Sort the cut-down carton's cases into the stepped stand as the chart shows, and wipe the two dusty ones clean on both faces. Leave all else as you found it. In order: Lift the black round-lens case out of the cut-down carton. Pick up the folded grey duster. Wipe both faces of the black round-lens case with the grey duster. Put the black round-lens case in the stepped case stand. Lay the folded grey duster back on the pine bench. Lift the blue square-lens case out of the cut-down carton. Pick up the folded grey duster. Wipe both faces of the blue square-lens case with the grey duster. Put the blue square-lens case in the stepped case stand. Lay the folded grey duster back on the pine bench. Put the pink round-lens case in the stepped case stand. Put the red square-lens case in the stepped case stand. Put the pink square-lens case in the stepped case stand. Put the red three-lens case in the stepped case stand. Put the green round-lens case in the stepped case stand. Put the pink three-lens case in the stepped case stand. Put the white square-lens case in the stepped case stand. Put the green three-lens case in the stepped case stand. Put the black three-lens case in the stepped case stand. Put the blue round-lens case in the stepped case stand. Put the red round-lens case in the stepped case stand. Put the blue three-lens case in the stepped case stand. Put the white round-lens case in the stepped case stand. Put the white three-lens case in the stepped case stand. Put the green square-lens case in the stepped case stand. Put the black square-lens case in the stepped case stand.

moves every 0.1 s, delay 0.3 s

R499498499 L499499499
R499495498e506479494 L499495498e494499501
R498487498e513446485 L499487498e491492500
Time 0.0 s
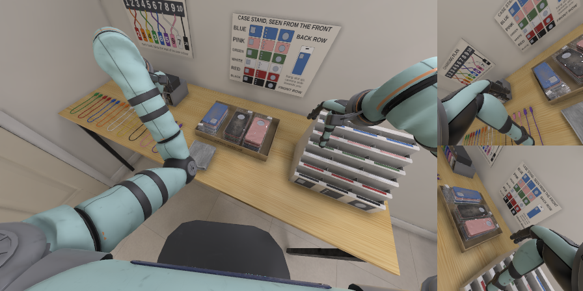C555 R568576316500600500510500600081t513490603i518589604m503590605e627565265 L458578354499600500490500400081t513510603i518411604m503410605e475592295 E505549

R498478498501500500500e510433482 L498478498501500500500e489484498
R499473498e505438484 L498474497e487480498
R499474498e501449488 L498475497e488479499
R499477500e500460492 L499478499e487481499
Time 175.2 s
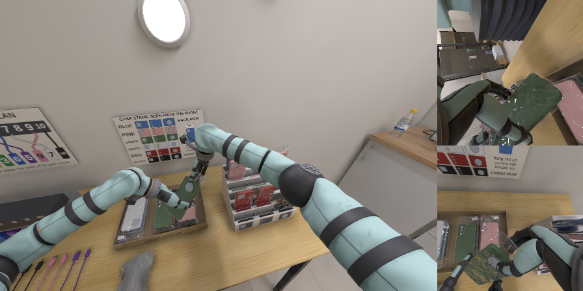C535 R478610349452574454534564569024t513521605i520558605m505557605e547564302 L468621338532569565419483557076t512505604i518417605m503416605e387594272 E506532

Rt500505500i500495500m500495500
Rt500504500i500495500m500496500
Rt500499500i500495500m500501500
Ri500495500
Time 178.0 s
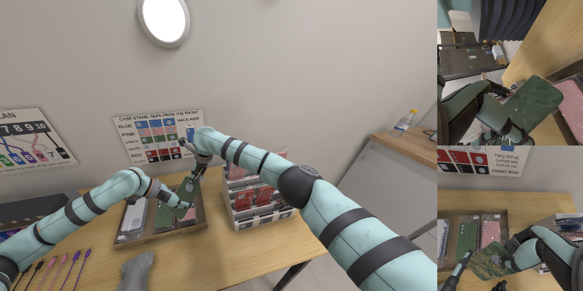C535 R477611348452574454534564569007t513529605i520548605m505548605e547564302 L468620338532569565419483557081t512511603i518410604m503411605e387594272 E506532

R515476501503498500500 L488472473499499500500
R520465502505496499500 L488471472498498500500
R524458503506495499500 L492485484494495500500
R527455503506495499500 L497503500490490500500
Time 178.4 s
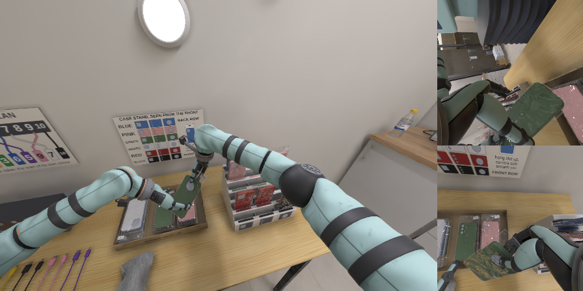C535 R480607349453575454533563570007t513529605i520548605m505548605e552562303 L464613330531569565419483556081t512511603i518410604m503411605e380586266 E506532

R528454504506495499500 L501514511488488500500
R528454505506495498500 L503519516488488500500
R529456505506494498500 L503520516488488500500
R532457505507493498500 L503520515489488500500
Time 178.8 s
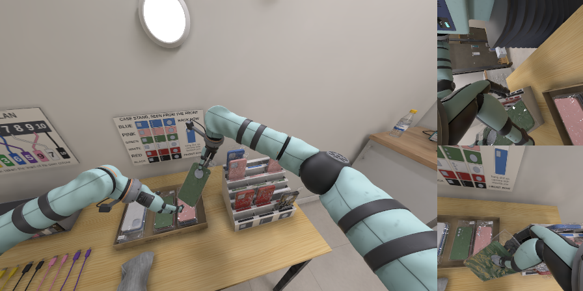C535 R490589351457580459529556578007t513529605i520548605m505548605e562552305 L461610327524576560413489548081t512511603i518410604m503411605e378582267 E506532

R537462505509493498500 L503520515489488500500
R541468505510492498500 L503519515488488500500
R546476507510491497500 L503519516489488500500
R549484508511491497500 L503520516489488500500
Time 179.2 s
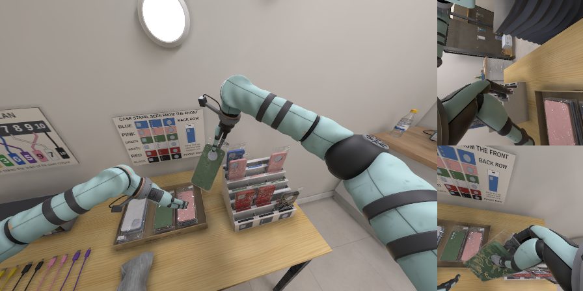C535 R502573353462585463524547585007t513529605i520548605m505548605e569544303 L461619333516585551406496535081t512511603i518410604m503411605e381585271 E506532

R550494508512490497500 L503521516489488500500
R551502508512490497500e534522490 L503521516489488500500
R550509508512491497500e534527488 L502520517489488500500e517512513
R548515507511491497500 L502520517489488500500
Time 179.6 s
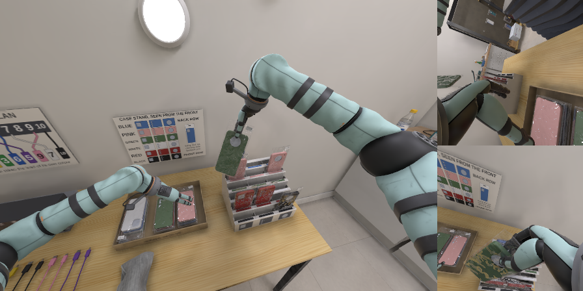C535 R521562358470591473514532594007t513529605i520548605m505548605e584542300 L462629340508593536402502517081t512511603i518410604m503411605e387589277 E506532

R547519507511491498500 L502520516489488500500
R547520507511491498500 L502519516489488500500
R546522506511491497500 L502518515490489500500
R545522506511491497500 L502515512492490500500
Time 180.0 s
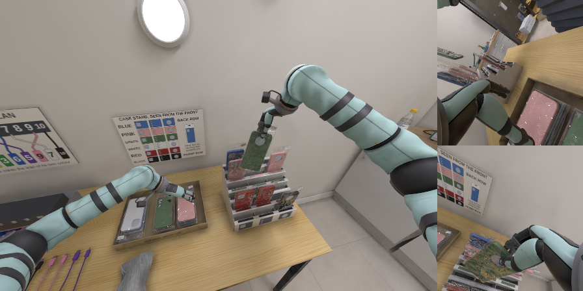C535 R546567362477597489498511599007t513529605i520548605m505548605e603556292 L462640348503598517400504496081t512511603i518410604m503411605e395594284 E506532

R542520506510492498500 L501510508494493500500
R537517505509493498500 L500506504497496500500
R526512504507495498500 L500502502
R515506502505497499500
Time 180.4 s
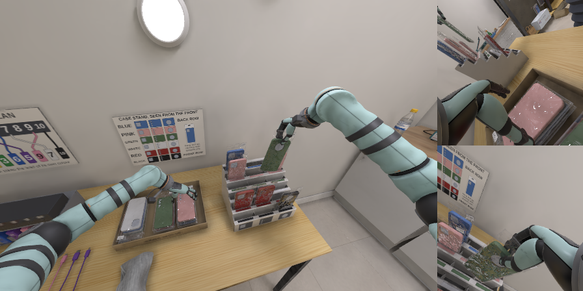C535 R566578366481598502485495599007t513529605i520548605m505548605e613567283 L463648354502600503402502480081t512511603i518410604m503411605e402596289 E506532

R507502500 L499498499500500500500
hold
hold
hold
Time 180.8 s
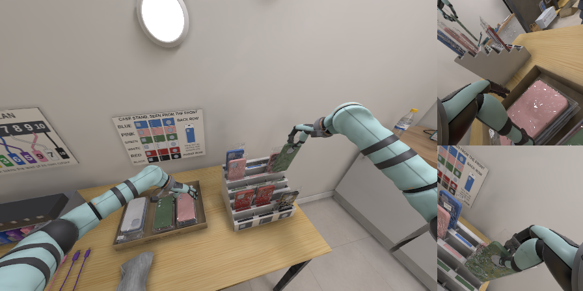C535 R576583369483598510478486597007t513529605i520548605m505548605e616572279 L463650355502600501403502478081t512511603i518410604m503411605e402596289 E506532

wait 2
R498499498
hold
R499498499
hold
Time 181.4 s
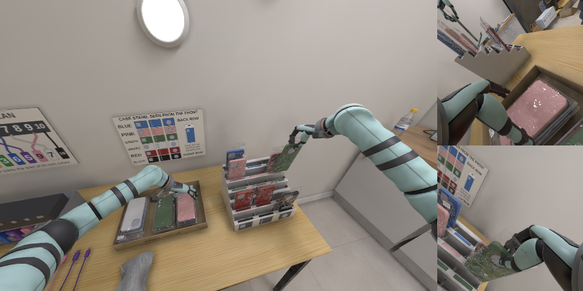C535 R576583369483598510478486597007t513529605i520548605m505548605e616572279 L463649355502600501403502478081t512511603i518410604m503411605e402596289 E506532

hold
R499502499499500499500 L499499499
R498506499498499499500 L499500499
R498512499498499500500 L500501499
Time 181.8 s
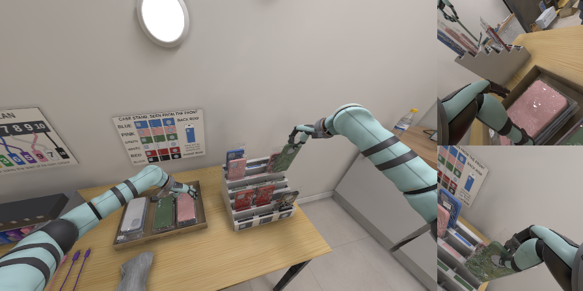C535 R576583369483598510478486597007t513529605i520548605m505548605e616572279 L463649355502600501403502478081t512511603i518410604m503411605e402596289 E506532

R498518500498499500500 L500503499
R498518501 L500504499
R498514502500499499500 L500505499
R499509503501496500500 L499506499
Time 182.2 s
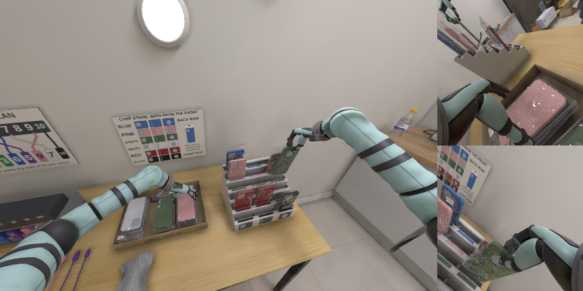C535 R575589369483598507477489597007t513529605i520548605m505548605e615574280 L463651355502600501403502478081t512511603i518410604m503411605e403597289 E506532

R499504504501495500500 L499505499
R498502503 L500504499
R500502502500501500500 L500503499
R504502502500502500500 L500502499
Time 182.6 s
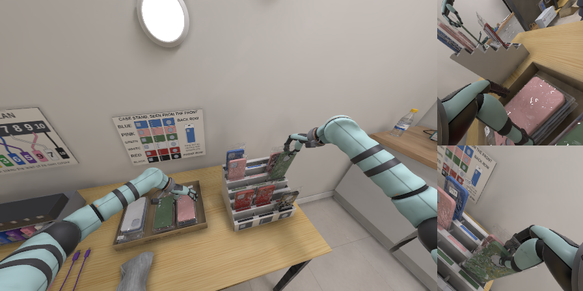C535 R575594371484598506472489595007t513529605i520548605m505548605e613576280 L462654355502600501402502478081t512511603i518410604m503411605e404598289 E506532

R506502501500502500500 L500502498
R505500500500503500500 L500501498
R503500499 L500500499
R496506497501501497500 L500500499
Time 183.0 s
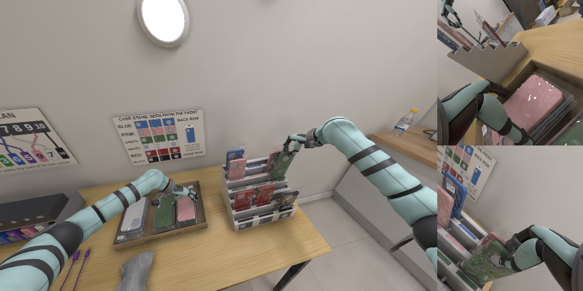C535 R576596372484598506474489596007t513529605i520548605m505548605e612577281 L462656355502600501403502478081t512511603i518410604m503411605e404599289 E506532

R490512494502501494500 L500500499
R487516493502501493500 L500500499
R486518493502501493500 L500500499
R490516495502500495500
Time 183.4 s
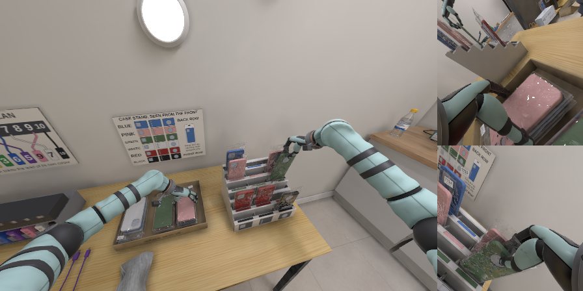C535 R575599371488599508476489596007t513529605i520548605m505548605e612578280 L462656355502600501402502478081t512511603i518410604m503411605e405600288 E506532

R495512497501500497500
R499506498
R500501499
hold
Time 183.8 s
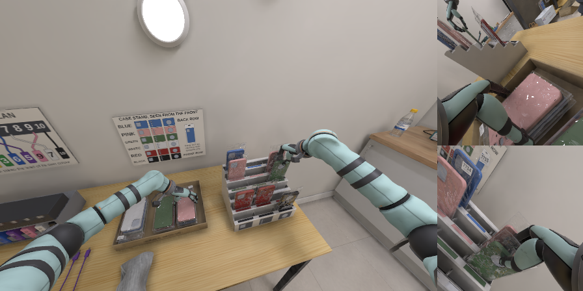C535 R571606370496599510475489596007t513529605i520548605m505548605e612582279 L463657355502600501402502478081t512511603i518410604m503411605e405600289 E506532

hold
Rt501510497i499495499m500495498 Lt500498501i500503501m500503500
Rt500503499i500498499m500498499 Lt500492502i500509502m500508500
Rt500499500i500501500m500501500 Lt500489502i500511501m500512500
Rt500499500i500502500 Lt500494501i500507501m500499500
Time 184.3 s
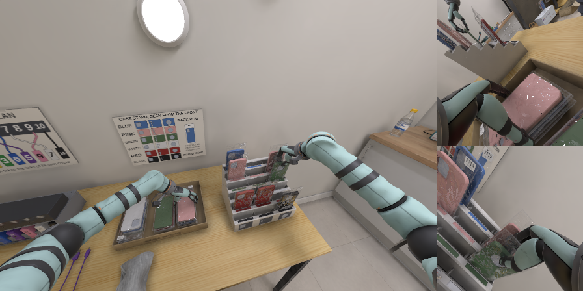C535 R571607370496599510476489596007t513529605i520548606m505548605e611583279 L463657355502600501403502478081t512511603i518411604m503411605e405600289 E506532

Rt500499500i500502500m500502500 Lt501495502i500500501m500498500
Rt500498500i500503500m500503500 Lt501493503i500501501m500499500
Rt500495500i500505500m500507500 Li500503501m500502500
Rt500490500i500510500m500514500 Li500506501
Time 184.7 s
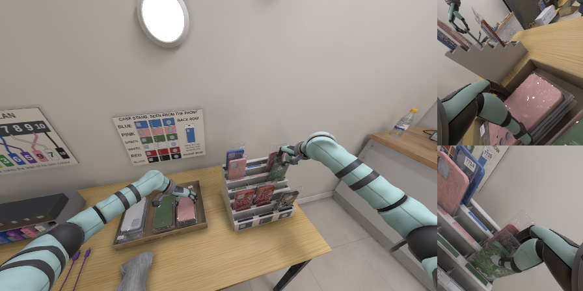C535 R571607370496599510476489596010t513527605i521550606m505549605e611583279 L462656355502600501403502478080t512508603i518416605m503415605e405600289 E506532

Rt500486500i500514500m500519500 Li500504500
Rt500488499i500513500m499523499
Rm499525498
Rm499525498
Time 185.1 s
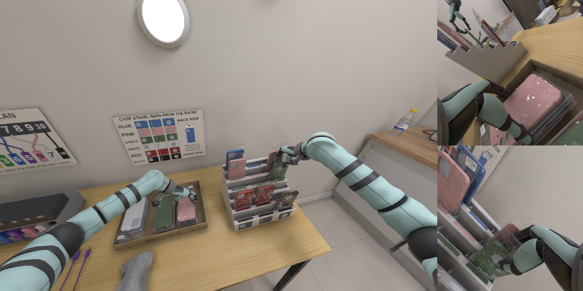C535 R571607370496599511476489596027t512518605i521560606m505554604e611583279 L462656356502600501403502478078t512507604i518418606m503416605e405600290 E506532

Rm499525498
Ri499501500m500525498
Rm500524498
Rm500524498
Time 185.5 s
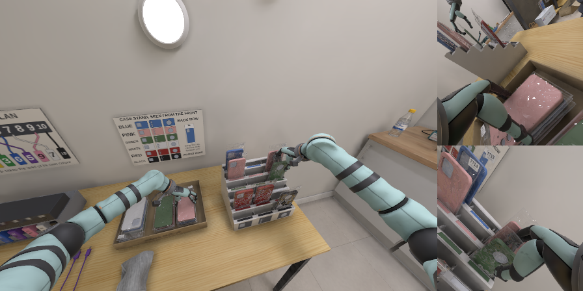C534 R571608370496599512476488596042t512511604i521568606m505563604e611584280 L462656356502600501403502478078t513507604i518418606m503416605e405600291 E506532

Rm500524498
R496496509m500523497
R496495509
R496494509
R496492509
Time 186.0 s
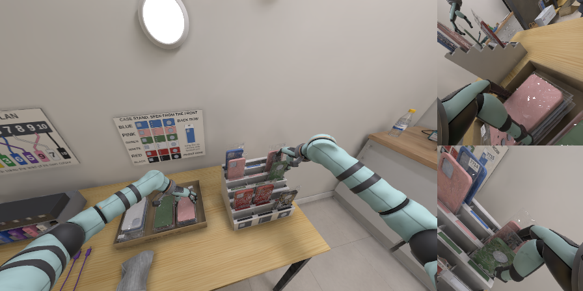C534 R571607370496599512476487596046t512510604i520568606m505568606e611584280 L462656356502600501402502478078t513507604i518418606m503416605e405600291 E506532

R496486509
R496478509
R496470508 Lt499493502i500501500
R496464506497499499500
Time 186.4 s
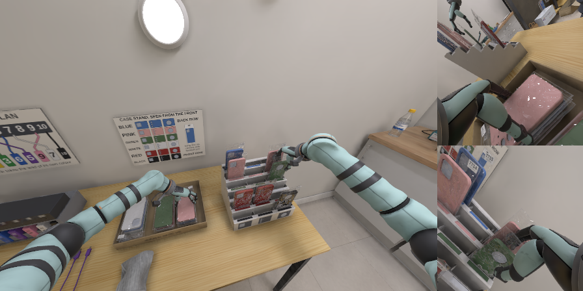C534 R571605370496599513476487596046t512510604i520569606m505569605e611582281 L462656356502600501403502478077t513507604i518418606m503416605e404600291 E506532

R493459504496500500500e493478515 L499499502
R487458503494501501500m500515498 L498497501
R477462500490502501500m500503500 L498492500
R468464496487504502500m500487503 L499486498
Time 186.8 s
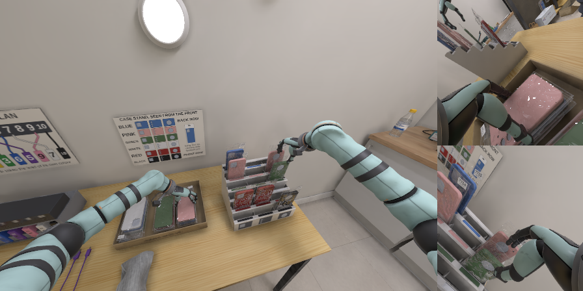C534 R571595370496599511476488596049t512510604i520569606m505574604e612577282 L462656356502600501403502478078t512507604i518418606m503416605e405600290 E506532

R465464493486505503500m500483503 L501479494503503500500
R464466492485505504500m500486502 L502475492506506500500
R464469493485505504500 L502477491509509500500t502493502
R464473495485505504500m500497500 L502482490512512500500
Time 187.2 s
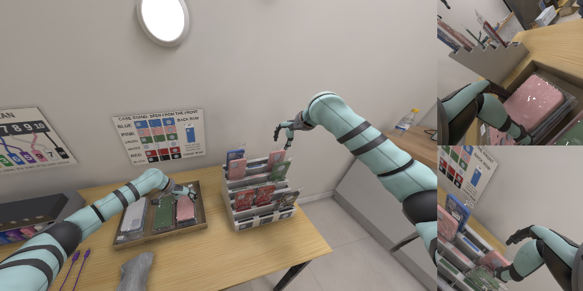C535 R560577368493600495481504598051t512510604i520569606m505579605e603560291 L463652354502600501402502478077t512507604i518418606m503416605e402597288 E506532

R461480495486507503500 L503484489513513500500
R459488494487508503500 L502485489512513501500
R458497493488510504500 L503484489512513501500
R458505493489511503500 L503484488512513500500
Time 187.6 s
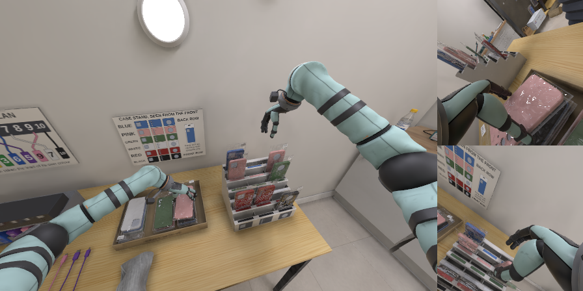C535 R543565366486595472488526596046t512510604i520569606m505569606e587546300 L463643352503599517400504494077t513507604i518418606m503416605e397596285 E506532

R459513493490511503500 L503484488512513500500
R460519492491512503500 L502484489512512500500
R462524492493512502500 L503484489512512500500t499494501
R465527493494511502500 L503484489513513501500
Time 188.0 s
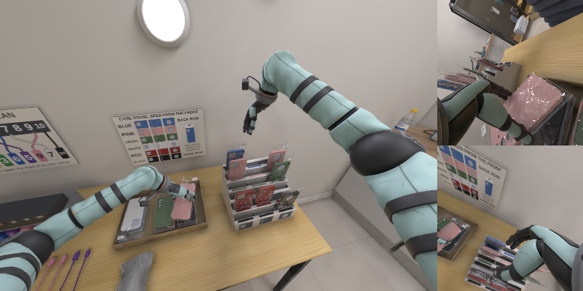C535 R524565363477588458501544590046t513510604i520569606m505569606e572543303 L465637347507594534401502515077t513507604i518418606m503416605e393595281 E506532

R467530493495511502500 L503485489513513501500
R468531493495512501500 L503485489512513500500t500492502i500503500m500501500
R469532493496512501500 L503484489512513500500t501490502i500504500m500502500
R470532493497511501500 L502485489512512500500
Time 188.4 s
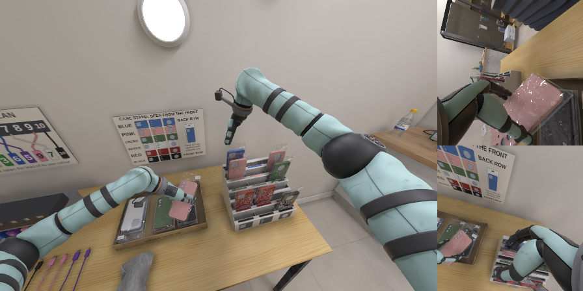C535 R507576360466581453515554583046t513510604i520569606m505569606e563547304 L466630344514585550406496533077t512507604i518418606m503416605e390594277 E506532

R472529493497509501500 L503486490511511500500t501489502i499504500m500502500
R477524495497508501500 L503487491510510500500t500488502i499505500
R484517496498506501500 L502491493507508501500
R491509496499504500500 L501494496504505500500
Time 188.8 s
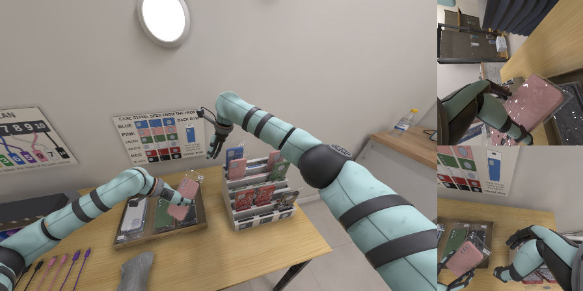C535 R492591358457578454528560575046t513510604i520569606m505569606e553554304 L467624340525575561414488549076t512506604i518418606m503417605e387593274 E506532

R497503497 L502496498502502500500
hold
hold
hold
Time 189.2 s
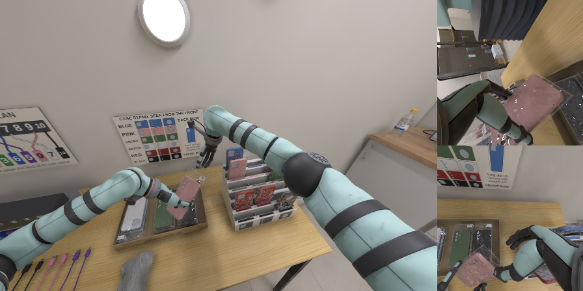C535 R485598357453576455534562571046t513510604i520569606m505569606e548556303 L468621338531569565419483556076t512506604i518418606m503417605e386593273 E506532

hold
hold
R502498498
R503498498
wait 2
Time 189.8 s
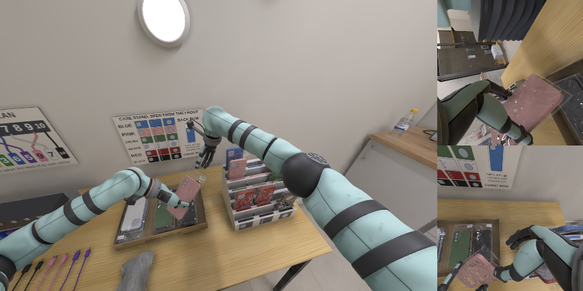C535 R485598357453576456534562571046t513510604i520569606m505569606e548556303 L468621338531569565419483556076t512506604i518418606m503417605e386593273 E506532

hold
R500503496500500502500t500505501i500495500m500495500
R497507493
R493512489499500502500t500505500i500495500m500494500
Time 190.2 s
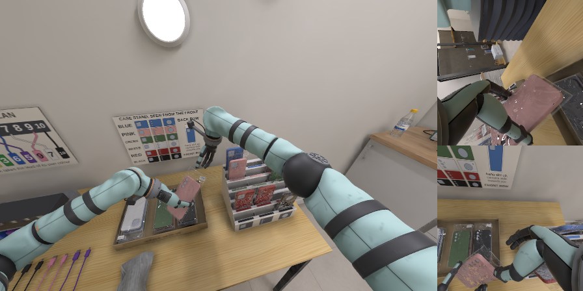C535 R486598357453576456534562571046t513510604i520569606m505569606e548556303 L468621338531569565419483556076t512506604i518418606m503417605e386593273 E506532

R489516486t500504500i500494500m500494500
R488518485500500501500t500504500i500494500m500494500
R488517485t500504500i500494500m500494500
R491513487t500505500i500494500m500494500
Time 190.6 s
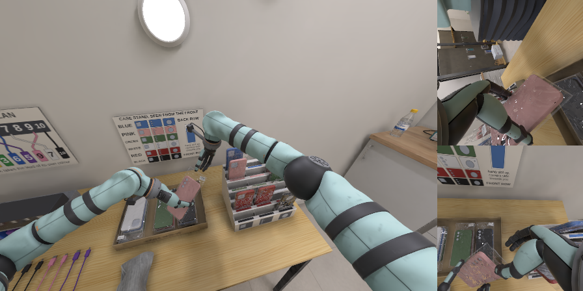C535 R483603354451575455532563570035t513515605i520563606m505563606e550561303 L468621338531569565419483556076t512506605i518418606m503417605e386593273 E506532

R494507491t500505500i500494500m500494500
R498503495t500505500i500494500m500494500
Rt500505500i500494500m500494500
Rt500505500i500494500m500494500
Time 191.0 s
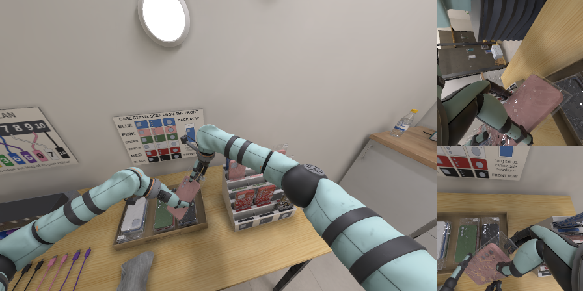C535 R478610349451575455532563570023t513520605i520556606m505556606e550565302 L468621338531569565419483556076t512506605i518418606m503417605e386593273 E506532

Rt500506500i500493500m500494500
Rt500506500i500493500m500494500
Rt500503499i500496499m500498499
Rt500508498i499496498m500497498
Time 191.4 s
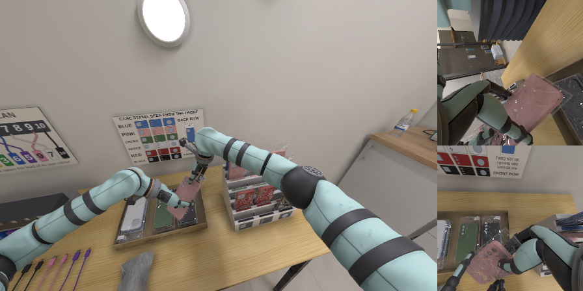C535 R477611348451575455532564570010t513526605i520548606m505548606e549565302 L468621338531569565419483556076t512506605i518418606m503417605e386593273 E506532

Rt501513495i499495497m500496496
Rt501515495i498494497m500495497 Lt501489502i500504500m500503501
hold
Rt501513496m499494497 Lt501492502i500503501m500502501
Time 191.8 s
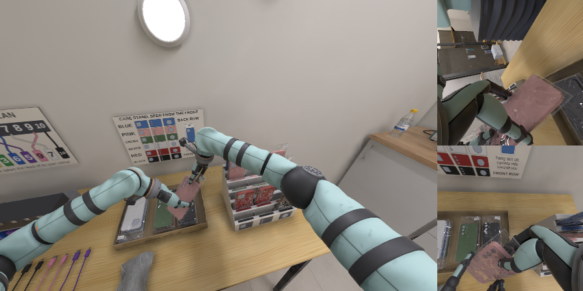C535 R478611348451575455532564570008t513526605i520546606m505546606e549565302 L468621338531569565419483556076t512506605i518418606m503417605e386593273 E506532

Lt500497501i500501501m500501500
Lt500501500i500499500m500499499
Li500498500m500498500
R501498499 Lt500501500i500498500m500497500
Lt500502500i500497499m500497500
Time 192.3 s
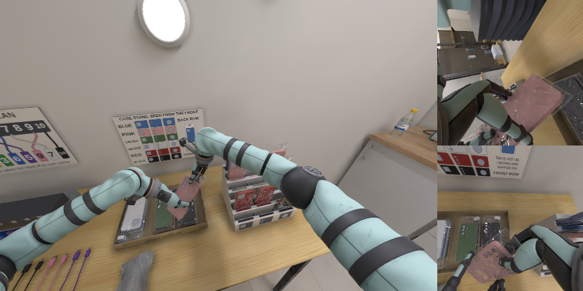C535 R477611348451574455532564570007t513528605i520547606m505547605e549565302 L468621338531569565419483556077t512507604i518418606m503417606e386593273 E506532

Lt500505498i500492497m500493498
R501498498 Lt501506498i500492497m500492498
Lt501505498
hold
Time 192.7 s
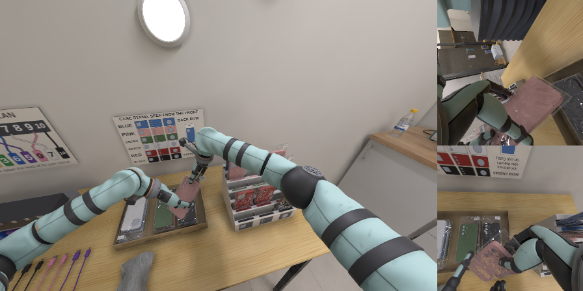C535 R477611348451575455532564570007t513527605i520547606m505547605e549565302 L468621338531569565419483556081t512509604i518414605m503413605e386593273 E506532

Li500499499
hold
L500498498
L499495495i500499500
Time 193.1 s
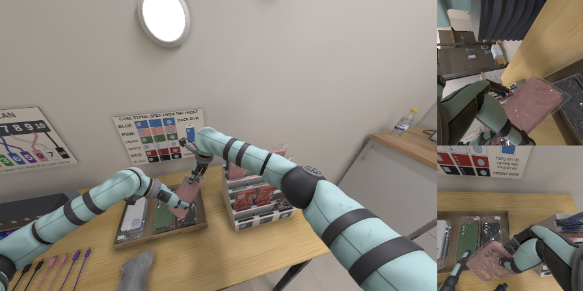C535 R477611348451575455532563570007t513527605i520547606m505547605e549565302 L468621338531569565419483556081t513514602i518408603m503407604e386593273 E506532

R501497499 L497490490
R504492499501499499500 L494482483
R508486500503498499500 L490477478
R514475502505496498500 L484480479497497500500
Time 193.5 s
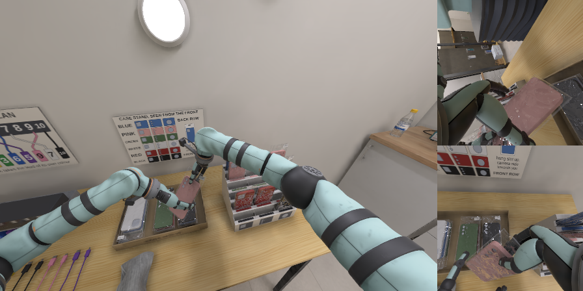C535 R477611348451575455532564570007t513527605i520547606m505547605e549565302 L467619336530569565419483556081t513514601i518407602m503407604e385591271 E506532

R520463505506494497500 L479488484493493499500
R523456506508493496500m500495498 L477502496490491499500
R525453506509492495500 L477514506488489499500
R527453507508491495500 L477518510487488499500
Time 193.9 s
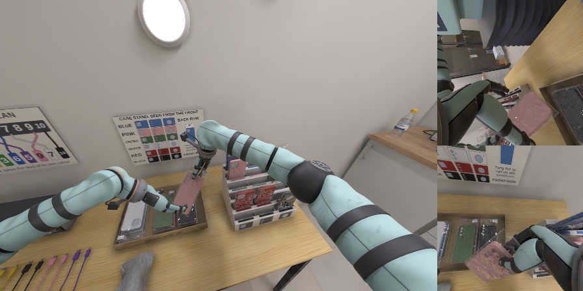C535 R483601350456579458530557576007t513527605i520547606m505547605e555559304 L459611328527572564416486552081t513514601i518407603m503407604e377582264 E506532

R527453508508491495500 L477519511487488499500
R529454508510491494500 L477519511487488499500
R531455507511490494500 L476519510488487499500
R533457507511489494500 L477519510488487499500
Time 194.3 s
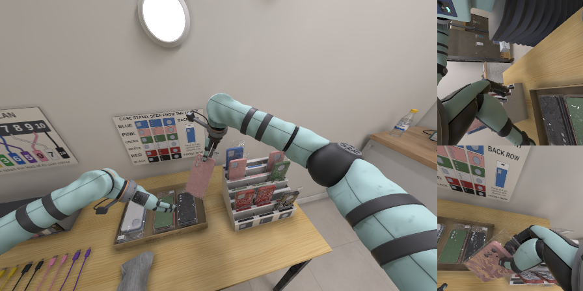C535 R495581354467587464523544587007t513528605i520547606m505547605e562548304 L448620331519583553408497539081t513514601i518407603m503407604e376581262 E506532

R534459508511489493500 L477519510488488499500
R536463510512489493500 L477519511488488499500
R536467510513489493500 L477519511488488500500
R536470509513489493500 L477519511487488500500
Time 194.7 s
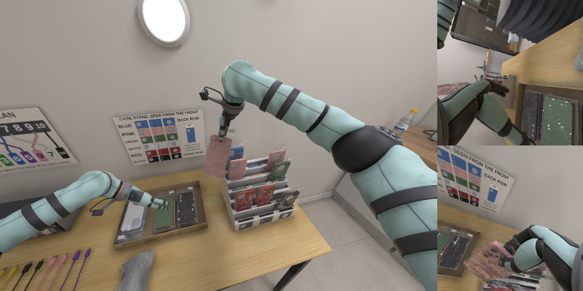C535 R509562359481595476511526596007t513528605i520547606m505547605e571539303 L437629336513591538402505521081t513514601i518407603m503407604e377583262 E506532

R537473509512488493500 L476519511487488499500
R537477509512488493500 L476520511488487499500
R537481509513489493500 L477519510488487500500
R534483508512490494500 L479517510489489500500
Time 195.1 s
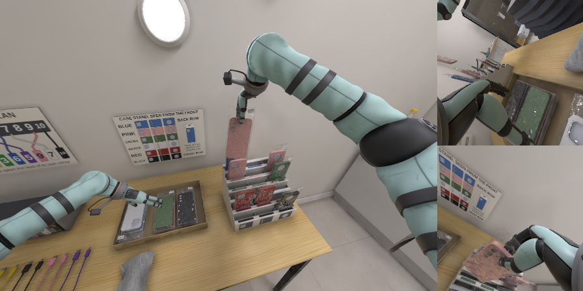C535 R525549364494600493496507600007t513528605i520547606m505547605e581536300 L426639341509597521400509501081t513514601i518407603m503407604e379585266 E506532

R530485507510491495500 L482515509491491500500
R522490505507493496500e510509497 L487510506494493500500
R514494502505496497500 L492506502496496500500
R507496500
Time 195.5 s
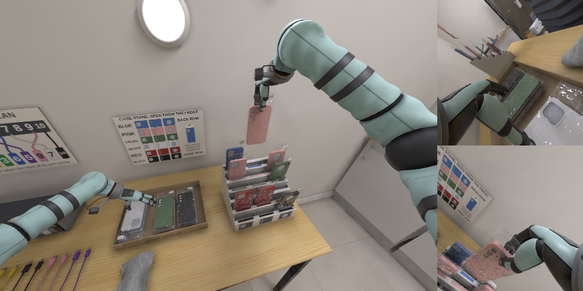C535 R540542369503599511480490597007t513528605i520547606m505547605e590537297 L416648345509599505402509482081t513514601i518407603m503407604e383588271 E506532

L499498499500499501500
R501498498500500500500 L500498499
hold
hold
